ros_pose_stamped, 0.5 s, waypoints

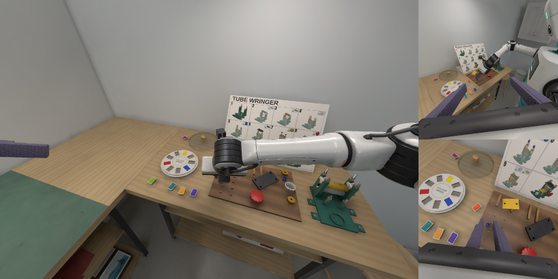R 519 1 60, 50 3 -87, 6 -100 0, 27. L 261 299 341, 44 -82 -38, -80 -54 25, 128. Base. Camera 157 9 488, 81 9 -58, 11 -99 0
right_pose: {position: {x: 0.5192, y: 0.0015, z: 0.0599}, orientation: {x: -0.965, y: -0.031, z: -0.259, w: 0.010}}
right_gripper: {position: 0.0267}
left_pose: {position: {x: 0.2608, y: 0.2995, z: 0.3414}, orientation: {x: 0.763, y: -0.326, z: 0.435, w: 0.350}}
left_gripper: {position: 0.1280}
base: {forward: 0.0000, left: 0.0000, turn_left: 0.000}

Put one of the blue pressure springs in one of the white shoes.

right_pose: {position: {x: 0.5266, y: 0.0015, z: 0.0308}, orientation: {x: -0.965, y: -0.035, z: -0.259, w: 0.010}}
